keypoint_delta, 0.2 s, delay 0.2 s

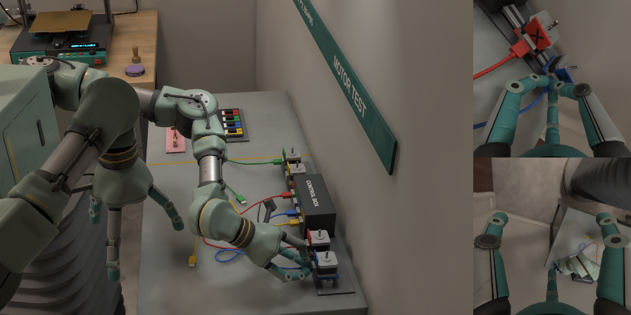R -179 618 715, 0 100 0, 13 0 99, 142, tips 0 -82 147, 71 41 147, -71 41 147. L 136 862 903, 82 57 4, 57 -82 3, 4, tips 0 2 144, 13 -6 144, -12 -6 145. Base. Camera 914, -1 55 84, 100 1 0

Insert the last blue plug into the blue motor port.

R500500500 L503503501498502500504495500t500498499i476506486m525506485 B500500500
